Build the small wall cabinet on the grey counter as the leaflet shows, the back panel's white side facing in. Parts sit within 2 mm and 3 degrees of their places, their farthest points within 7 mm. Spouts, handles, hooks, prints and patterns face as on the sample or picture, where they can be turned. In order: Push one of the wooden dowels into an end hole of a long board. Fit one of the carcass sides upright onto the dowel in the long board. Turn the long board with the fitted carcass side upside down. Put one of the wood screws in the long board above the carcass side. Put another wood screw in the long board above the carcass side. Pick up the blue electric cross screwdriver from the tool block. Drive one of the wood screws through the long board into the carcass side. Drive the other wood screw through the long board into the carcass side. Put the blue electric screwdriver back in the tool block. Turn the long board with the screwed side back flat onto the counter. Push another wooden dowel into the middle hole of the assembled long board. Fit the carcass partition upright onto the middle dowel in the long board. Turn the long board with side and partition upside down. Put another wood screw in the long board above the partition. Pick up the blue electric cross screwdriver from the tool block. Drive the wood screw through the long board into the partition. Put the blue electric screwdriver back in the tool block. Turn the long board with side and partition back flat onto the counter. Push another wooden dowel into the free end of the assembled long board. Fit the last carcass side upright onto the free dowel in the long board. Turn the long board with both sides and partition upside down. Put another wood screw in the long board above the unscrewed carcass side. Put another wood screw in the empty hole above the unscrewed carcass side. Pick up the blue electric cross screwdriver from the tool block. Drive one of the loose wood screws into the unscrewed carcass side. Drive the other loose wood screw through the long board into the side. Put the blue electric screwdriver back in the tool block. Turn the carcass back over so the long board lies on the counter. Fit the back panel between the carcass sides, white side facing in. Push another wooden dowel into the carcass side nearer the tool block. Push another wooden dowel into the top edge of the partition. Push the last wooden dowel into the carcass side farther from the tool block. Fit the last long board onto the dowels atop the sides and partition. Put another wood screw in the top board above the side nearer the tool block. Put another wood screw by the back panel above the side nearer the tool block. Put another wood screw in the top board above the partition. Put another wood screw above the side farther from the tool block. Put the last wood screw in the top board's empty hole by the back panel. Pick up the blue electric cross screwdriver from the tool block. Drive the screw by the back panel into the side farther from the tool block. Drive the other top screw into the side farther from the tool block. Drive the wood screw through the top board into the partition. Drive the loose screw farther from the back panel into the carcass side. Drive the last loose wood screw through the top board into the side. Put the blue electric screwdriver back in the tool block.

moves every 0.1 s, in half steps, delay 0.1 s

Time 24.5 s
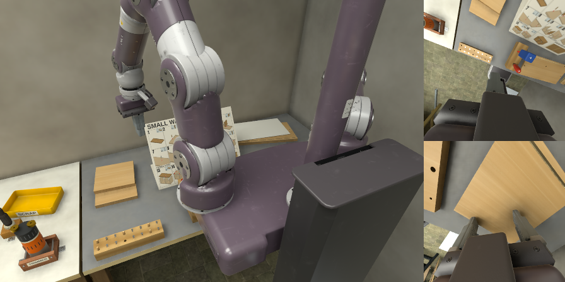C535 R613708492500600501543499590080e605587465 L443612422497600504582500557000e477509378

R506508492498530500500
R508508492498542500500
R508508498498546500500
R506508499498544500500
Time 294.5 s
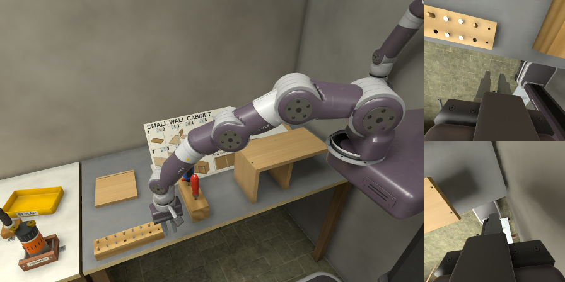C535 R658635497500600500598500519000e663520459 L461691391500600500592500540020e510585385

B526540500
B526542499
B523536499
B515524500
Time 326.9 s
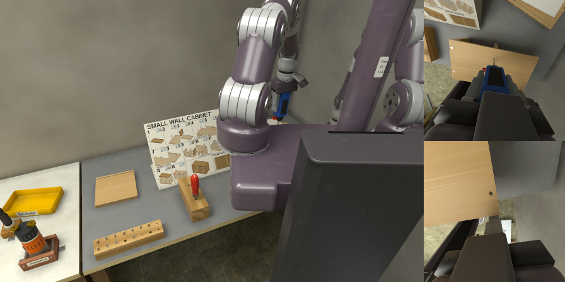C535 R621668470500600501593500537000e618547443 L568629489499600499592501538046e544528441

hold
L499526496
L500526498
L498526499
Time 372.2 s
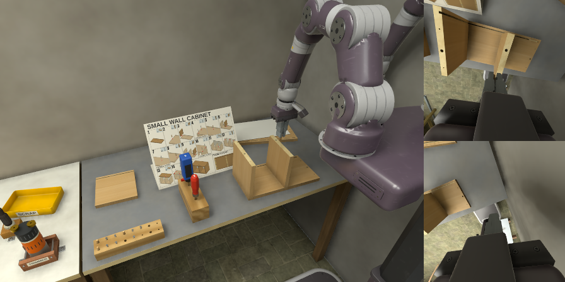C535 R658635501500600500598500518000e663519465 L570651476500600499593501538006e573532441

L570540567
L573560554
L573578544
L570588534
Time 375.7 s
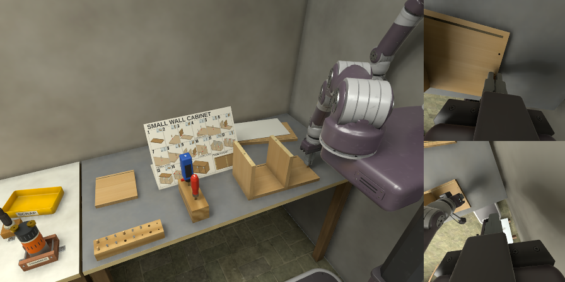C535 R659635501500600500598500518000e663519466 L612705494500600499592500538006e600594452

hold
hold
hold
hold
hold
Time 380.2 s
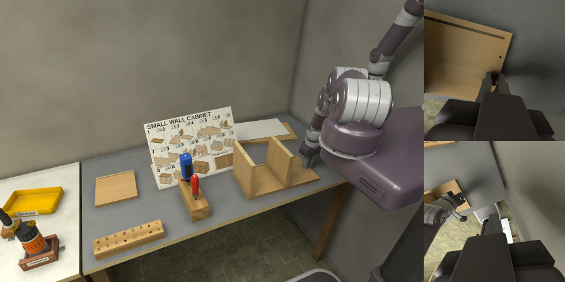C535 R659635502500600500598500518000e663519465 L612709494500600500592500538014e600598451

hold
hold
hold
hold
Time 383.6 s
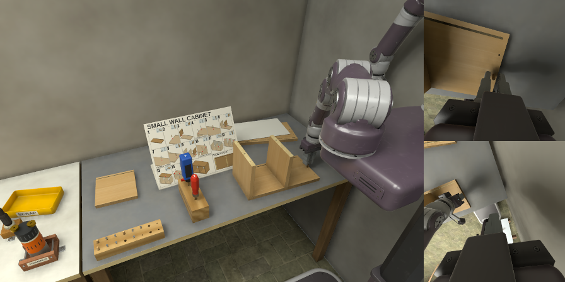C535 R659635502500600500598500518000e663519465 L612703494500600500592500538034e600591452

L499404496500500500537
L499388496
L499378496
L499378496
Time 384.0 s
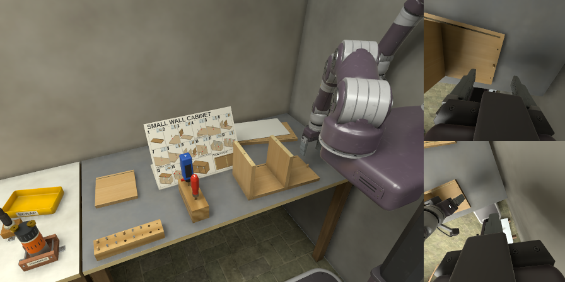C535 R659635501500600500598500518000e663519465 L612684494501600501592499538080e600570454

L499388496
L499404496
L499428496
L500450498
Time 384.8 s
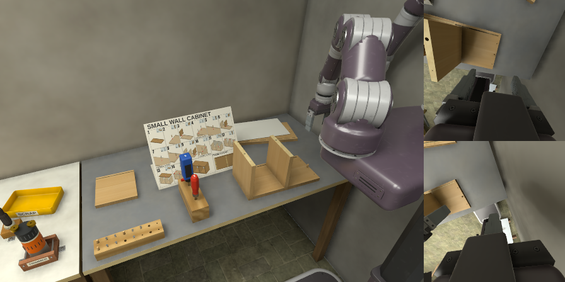C535 R659635502500600500598500518000e663519465 L612654494500600500592499538080e599544449

B500502500
B502507500
B504515500
B506523500
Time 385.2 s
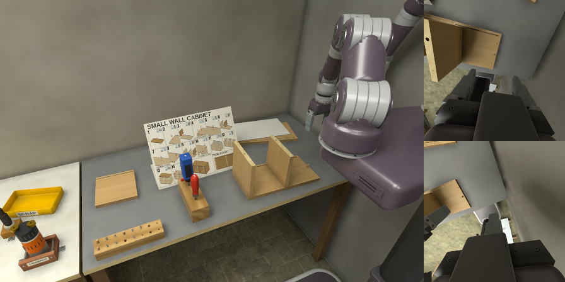C535 R658635501500600500598500518000e662519465 L611654494500600500592500538080e598544449

B508531499
B511539499
B512545500
B513551500
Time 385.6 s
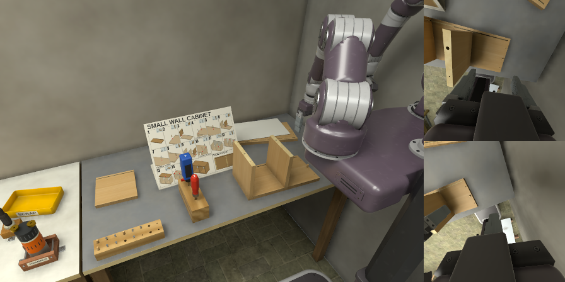C535 R644635500500600500598500518000e648519463 L598654492500600500593500538080e585544448

B514555499
B516560499
B517564500
B517566500
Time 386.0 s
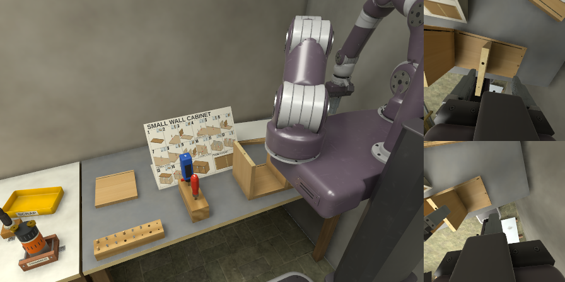C535 R621635496500600500598500518000e624519460 L574654489500600500593500538080e560544444

B518568499
B518568499
L501498498 B518568499
B517566499
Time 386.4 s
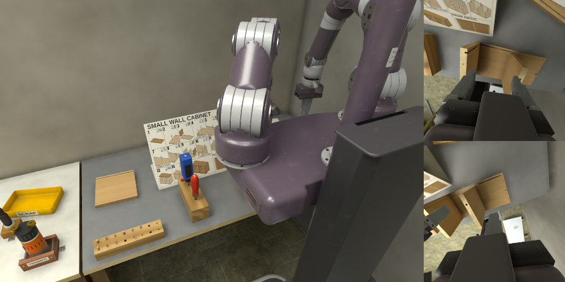C535 R590635492500600500598500517000e594519456 L543654485500600500593500538080e530544441

B517564500
B516560500
B515556499
B513552499
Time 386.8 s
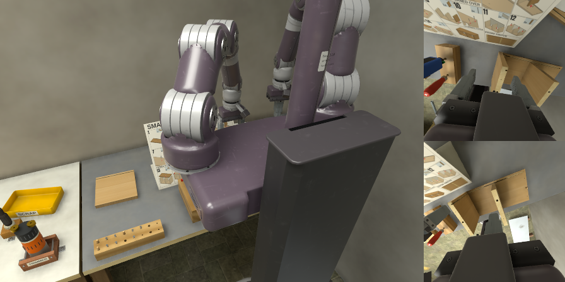C535 R561635489500600500598500517000e566519453 L515654481501600500593499537080e502544437

B512545500
B510539500
B508532500
B506524500
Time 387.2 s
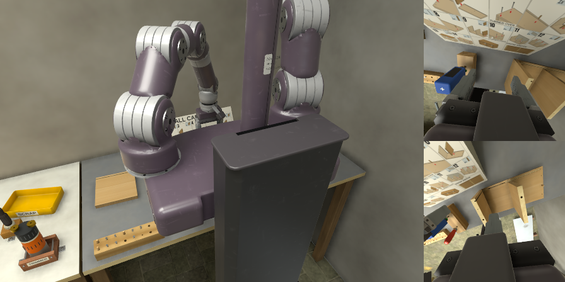C535 R540635486500600500599500517000e545519450 L494654479501600500593499537080e481544434

B504516500
B502508500
hold
hold
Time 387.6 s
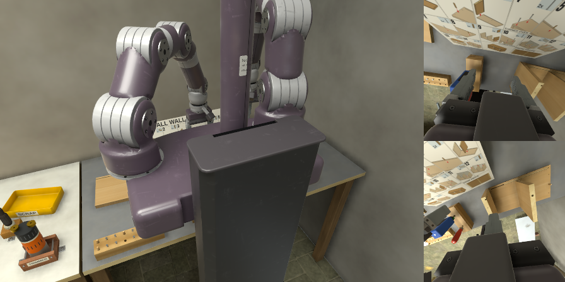C535 R532635485500600500599500517000e537519449 L486654477501600500593499537080e473544433

L489500490
L466502480
L438504466
L416506453
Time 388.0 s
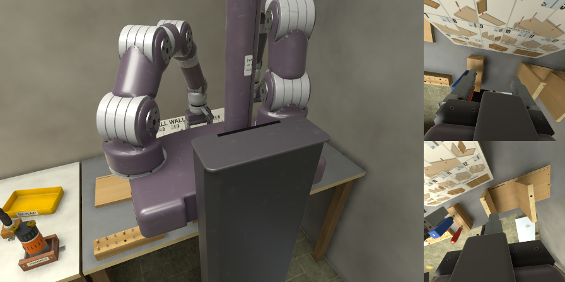C535 R534635485500600500599500517000e537519449 L484655476500600500593500537080e472543433

L401510451
L391514451500498500500
L385518455500494500500
L383522460499488502500
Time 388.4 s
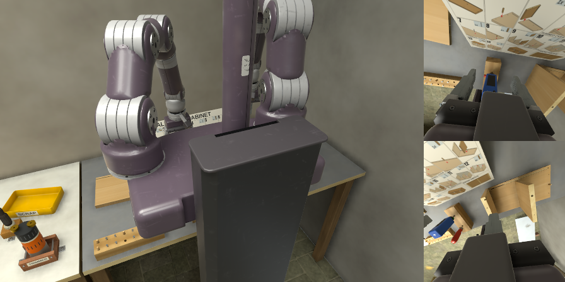C535 R533635485500600500599500517000e537519449 L463657466501600500593499538080e459540431

L380526464499478502500
L379530469500470502500
L383540476500464502500
L387548487499462502500
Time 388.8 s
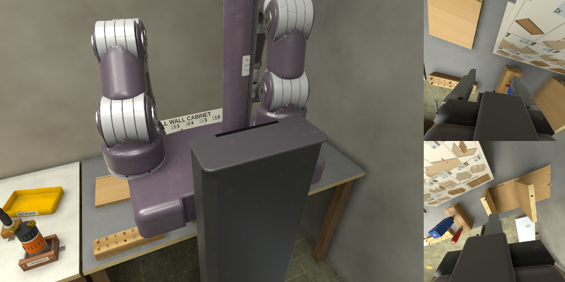C535 R533635485500600500599500517000e537519449 L437663459501600500586499551080e442542430

L390558499499460502500
L395566510500462502500
L399572515501462504500
L399574517501462504500
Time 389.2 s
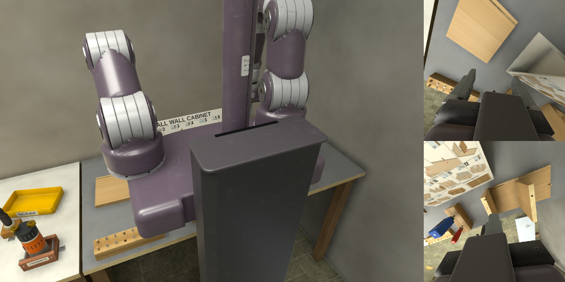C535 R533635485500600500599500517000e537519449 L413676459501600500568499573080e426556430

L409566515500464502500
L420558512500470502500
L444540508503478503500
L466524504503486503500
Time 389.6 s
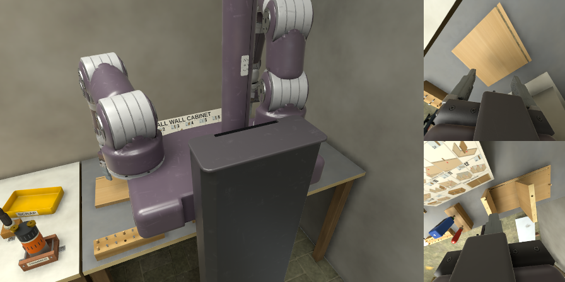C535 R533635485500600500599500517000e537519449 L394691463501600499547500588080e415577428

L486508503
hold
L500498500
hold
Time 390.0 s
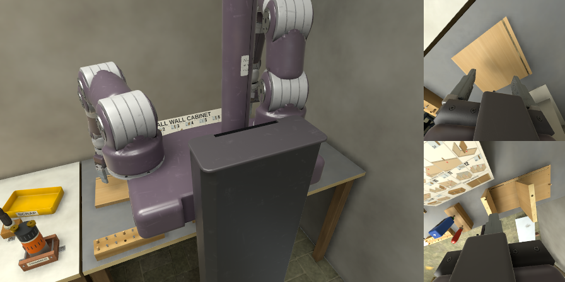C535 R533635485500600500599500517000e537519449 L389694464500600500541500591080e413582427

hold
hold
L501510498
L501526498
L501540496
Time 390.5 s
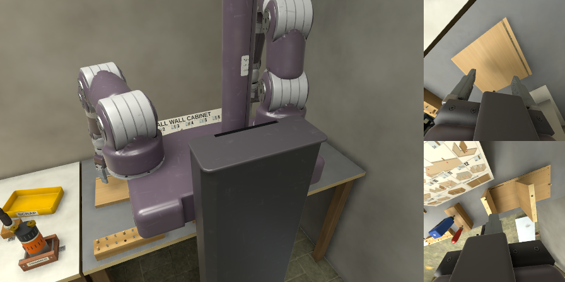C535 R533635485500600500599500517000e537519449 L389695464500600500541500591080e413583427

L501548496
L501546496
L501542496
L500530498
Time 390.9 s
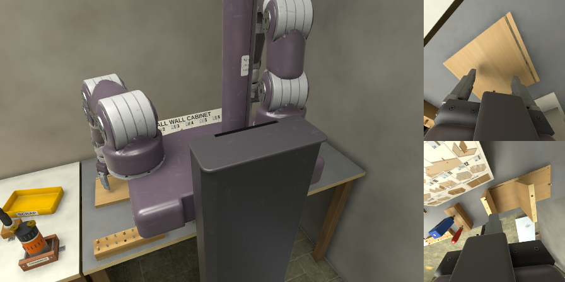C535 R533635485500600500599500517000e537519449 L389705463500600500541500591080e414594426

L500520498
L501514498
L501510498
L501512498
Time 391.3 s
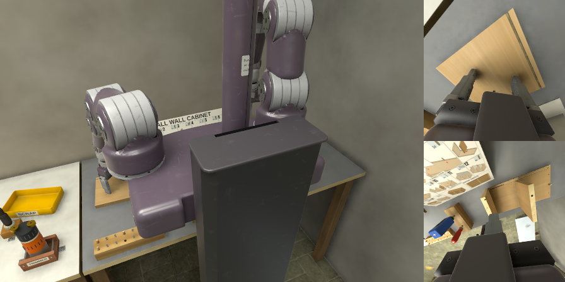C535 R533635485500600500599500517000e537519449 L389709463500600500542500591080e415601424

hold
hold
hold
L503510495500508502500
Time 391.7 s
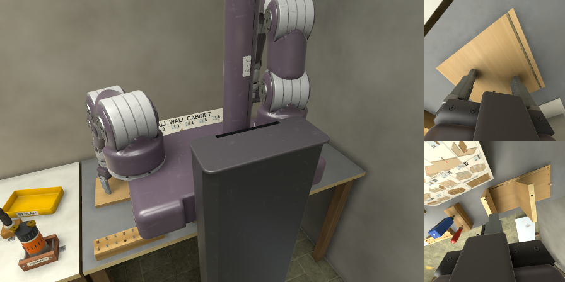C535 R533635485500600500599500517000e537519449 L389709463500600500542500591080e415602424

L504510491500516502500
L508508483500530500500
L509508477498540500500
L509508477500546500500
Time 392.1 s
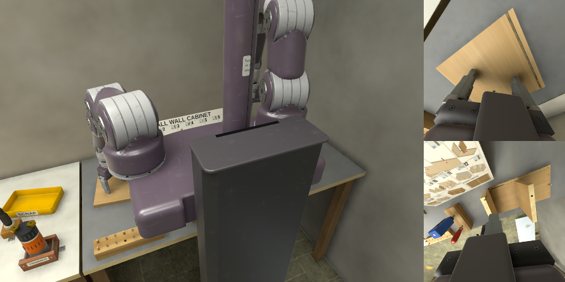C535 R533635485500600500599500517000e537519449 L390709463500600500552500585080e415600424

L510508475498546500500
L511508477498546500500
L511508477500546500500
L511508477500546500500
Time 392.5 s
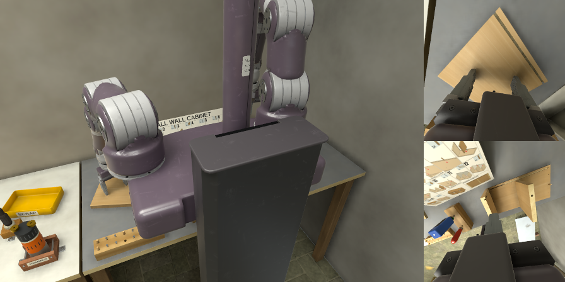C535 R533635485500600500599500517000e537519449 L391709459500600500577500563080e414597424

L509508477498544500500
L510508475498544500500
L510508475500546500500
L510508475498546500500
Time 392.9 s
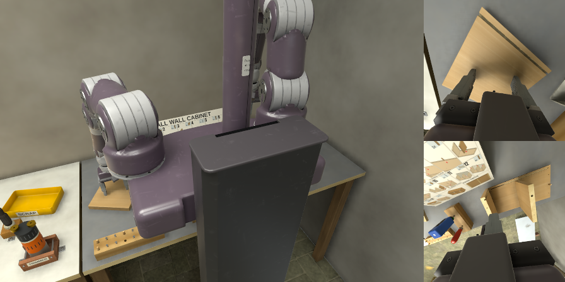C535 R533635485500600500599500517000e537519449 L392709456500600501594500534080e414594424

L509508477498544500500
L509508479500546502500
L509508479500546502500
L509508477498544500500
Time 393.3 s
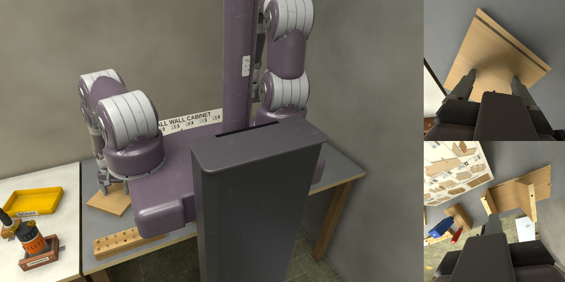C535 R533635485500600500599500517000e537519449 L394709452500600500600500501080e413591423

L508508475498544500500
L509508479500536502500
L507504486500526502500
L504492491500514500500
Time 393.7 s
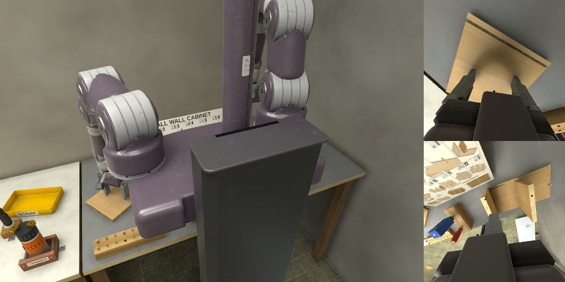C535 R533635485500600500599500517000e537519449 L395709448500600500596500470080e413590423

L501476496
L501452498500502502500
L503440497
L503448497
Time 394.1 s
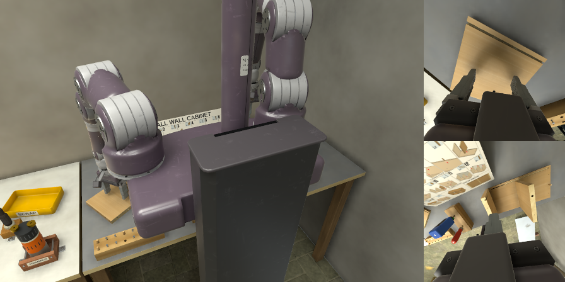C535 R533635485500600500599500517000e537519449 L396704447500600500593500464080e413583423

L501462498
L500480498
hold
hold
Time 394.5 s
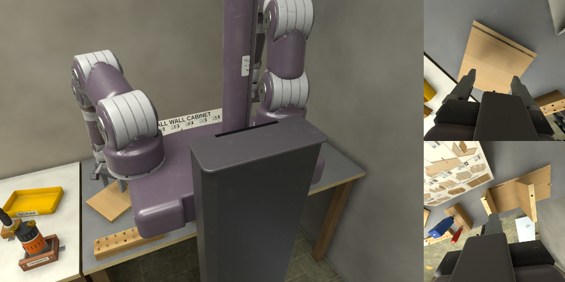C535 R533635485500600500599500517000e537519449 L396696447499600500593501464080e412575424

hold
hold
R490502494501492504540 L498500500501490498460
R477504491501482506540 L492504502503478497460
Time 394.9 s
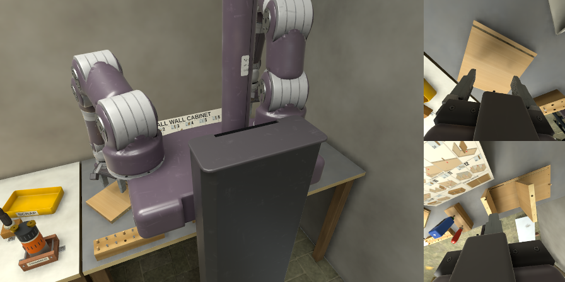C535 R533635485500600500598500518000e537519449 L396696447500600500594500465080e412575424

R458508488503468512540 L487510499505462495460
R440514484504456517540e492504500 L484512496508448492460e486520479
R427518479507446521540 L489508488508436490462
R415520474508440523514 L495500479509428487500
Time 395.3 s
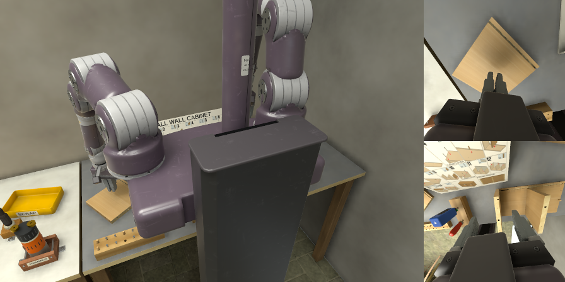C535 R522638482490599501589509544087e535520449 L393699447504600505600496497000e410578421

R409520474509448520500 L503494470509428487500
R404522473509458518500 L507490463506428484500
R409522474505472513500 L511488460506428482500
R420520477504484507500 L511488460503430481500
